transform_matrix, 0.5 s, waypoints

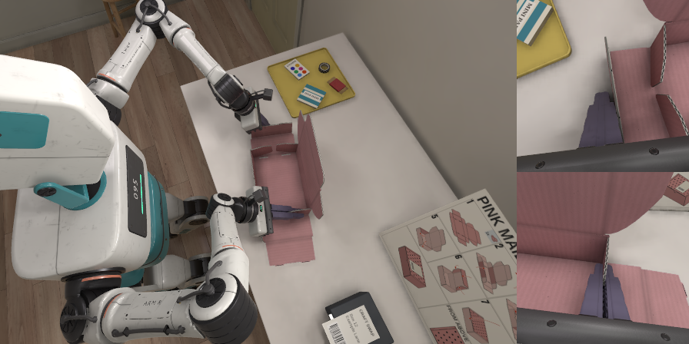R 527 -80 19, 81 -8 -59, -9 -100 0, 2. L 505 222 16, 41 -3 -91, -9 -100 -1, 0. Base. Camera 401 -265 863, 4 38 -93, 98 -20 -4
right matrix: 0.585 -0.095 0.805 0.527 -0.056 -0.995 -0.077 -0.080 0.809 0.000 -0.588 0.019; gripper: 0.002
left matrix: 0.908 -0.090 0.410 0.505 -0.086 -0.996 -0.029 0.222 0.410 -0.009 -0.912 0.016; gripper: 0.000
base: 0.000 0.000 0.000

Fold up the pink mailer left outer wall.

right matrix: 0.616 -0.095 0.782 0.527 -0.059 -0.996 -0.074 -0.079 0.786 -0.001 -0.619 0.003; gripper: 0.004
left matrix: 0.913 -0.092 0.398 0.505 -0.068 -0.995 -0.075 0.204 0.403 0.041 -0.914 0.022
